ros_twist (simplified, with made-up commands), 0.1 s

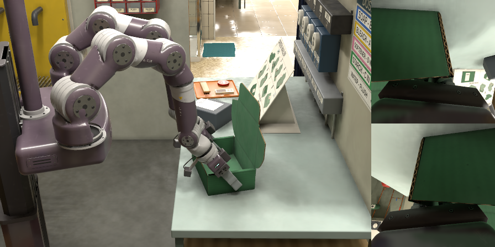R 514 -122 34, 60 -20 -78, 7 98 -20, 23. L 530 114 33, 61 10 -79, 11 97 20, 22. Base. Camera 47 -1373 909, 22 87 -44, 97 -26 -3

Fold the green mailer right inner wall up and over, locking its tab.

right_twist: {linear: {x: -0.003, y: 0.002, z: -0.022}, angular: {x: 0.00, y: 0.00, z: 0.00}}
right_gripper: {position: 0.020}
left_twist: {linear: {x: 0.000, y: 0.000, z: 0.000}, angular: {x: 0.00, y: 0.00, z: 0.00}}
left_gripper: {position: 0.021}
cmd_vel: {linear: {x: 0.000, y: 0.000}, angular: {z: 0.00}}
